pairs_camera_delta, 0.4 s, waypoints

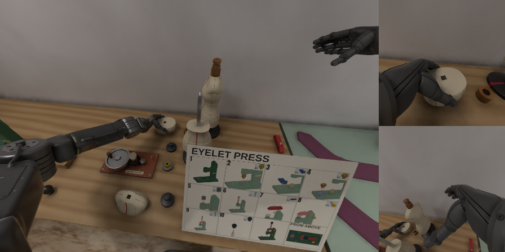R 337 -185 392, -79 28 55, 22 -71 67, 81, tips 13 -22 96, 18 101 97, 4 102 98, -11 102 95, -24 98 78. L -122 -4 771, 69 38 62, 21 71 -67, 79, tips 14 2 106, 18 -90 103, 3 -89 105, -11 -88 102, -24 -86 87. Base. Camera 600, 0 -69 -73

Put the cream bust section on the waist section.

R: position x=+0 y=+0 z=+0 rotation rx=+0.0 ry=+0.2 rz=+0.3 thumb thumb_x=+0 thumb_y=+0 thumb_z=+0 index index_x=+0 index_y=+1 index_z=+0 middle middle_x=+0 middle_y=+0 middle_z=+0 ring ring_x=+0 ring_y=+0 ring_z=-1 little little_x=+0 little_y=+1 little_z=-1 | L: position x=+2 y=-8 z=-9 rotation rx=+0.0 ry=+0.4 rz=+0.6 grip=-15 thumb thumb_x=-1 thumb_y=-35 thumb_z=-1 index index_x=+0 index_y=+17 index_z=+4 middle middle_x=+0 middle_y=+16 middle_z=+0 ring ring_x=+1 ring_y=+9 ring_z=+2 little little_x=+0 little_y=+1 little_z=+1 | base forward=+0 left=-1 turn_left=+0.0
